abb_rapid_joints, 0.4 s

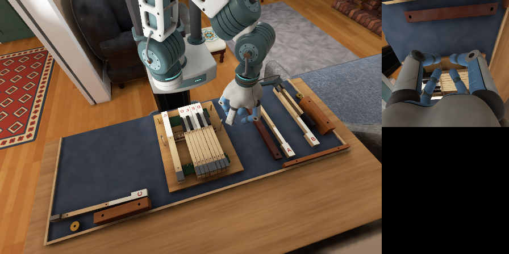R joints 11 -53 2 131 0 47 93, 432 152 123, 0 0 -100, 62 -79 1, 34, tips 0 -27 158, 27 0 157, 0 26 157, -26 0 158. Torso joints 539. Base. Camera 751 -75 621, -55 11 -83, 29 96 -6
MoveAbsJ [11.4,-53.3,1.6,131.0,0.4,47.3,93.4], vmax, fine, tool0;
g_MoveTo 34.3;
Set_thumb [0.0,-26.9,157.5];
Set_index [26.7,0.0,157.4];
Set_middle [0.0,26.4,157.3];
Set_ring [-26.2,0.0,157.6];
Set_torso [539.1];
Set_base [0.0,0.0,0.0];

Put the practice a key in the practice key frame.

MoveAbsJ [6.6,-58.4,8.7,125.6,-0.2,45.7,61.6], vmax, fine, tool0;
g_MoveTo 34.7;
Set_thumb [0.0,-27.6,157.6];
Set_index [26.6,0.0,157.5];
Set_middle [0.0,27.3,157.5];
Set_ring [-26.1,0.0,157.7];
